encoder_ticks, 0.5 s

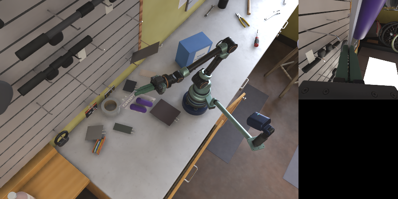R joints -15 -31 141 -26 5, 436 113 470, 96 25 10, -26 96 9, 1. Camera 597 712 1448, -18 -48 -86, -96 26 6
1883,1692,3657,1752,2106,1

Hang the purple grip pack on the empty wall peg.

1947,1668,3605,1798,2213,0
